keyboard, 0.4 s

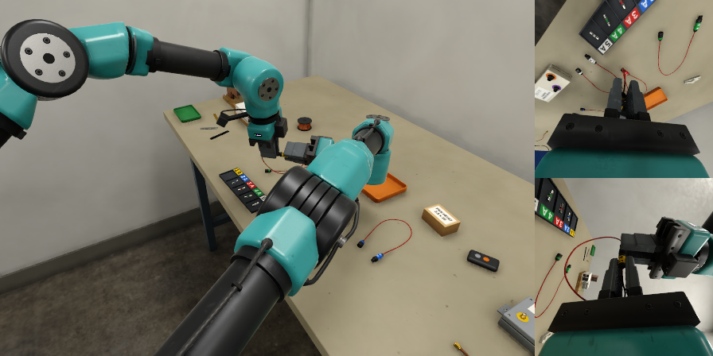R 39 450 723, -93 0 36, -17 -87 -45, 9. L -12 448 729, 9 98 17, 33 -19 92, 11. Camera 600, -2 59 81, 100 4 0

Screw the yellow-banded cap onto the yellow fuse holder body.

R> f9 w1 k43 j16 x9 L> x11
